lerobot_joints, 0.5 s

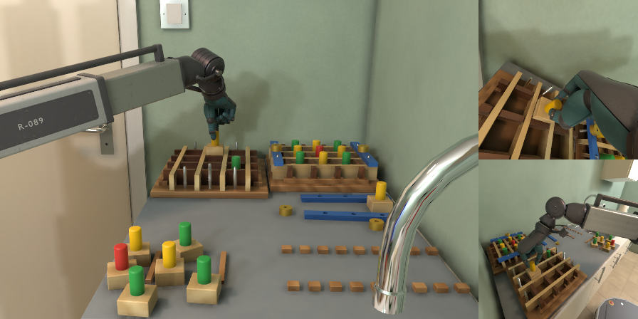R joints -27 100 171 21 -69 -35, 663 400 1040, 0 1 -100, 50 87 1, 1, tips 15 31 122, 16 63 122, 7 32 71, -8 28 65, -17 31 56. Torso joints 629. Base. Camera 395 -814 1338, 26 92 -29, 96 -27 1
{"j1.pos": -27.2, "j2.pos": 99.7, "j3.pos": 171.4, "j4.pos": 21.0, "j5.pos": -68.6, "j6.pos": -35.4, "grip.pos": 1, "thumb_x.pos": 15.1, "thumb_y.pos": 31.3, "thumb_z.pos": 121.9, "index_x.pos": 15.7, "index_y.pos": 62.6, "index_z.pos": 122.3, "middle_x.pos": 6.8, "middle_y.pos": 31.7, "middle_z.pos": 70.7, "ring_x.pos": -8.2, "ring_y.pos": 28.0, "ring_z.pos": 64.9, "little_x.pos": -17.0, "little_y.pos": 30.6, "little_z.pos": 56.3, "t1.pos": 629.5, "forward.pos": 0.0, "left.pos": 0.0, "turn_left.pos": 0.0}

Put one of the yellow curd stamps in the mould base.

{"j1.pos": -27.1, "j2.pos": 98.6, "j3.pos": 169.4, "j4.pos": 21.1, "j5.pos": -67.5, "j6.pos": -35.8, "grip.pos": 0, "thumb_x.pos": 16.2, "thumb_y.pos": 46.7, "thumb_z.pos": 116.6, "index_x.pos": 17.9, "index_y.pos": 47.9, "index_z.pos": 118.0, "middle_x.pos": 6.8, "middle_y.pos": 31.6, "middle_z.pos": 70.5, "ring_x.pos": -8.3, "ring_y.pos": 28.0, "ring_z.pos": 63.6, "little_x.pos": -16.7, "little_y.pos": 30.6, "little_z.pos": 56.8, "t1.pos": 629.5, "forward.pos": 0.1, "left.pos": -0.2, "turn_left.pos": 0.0}
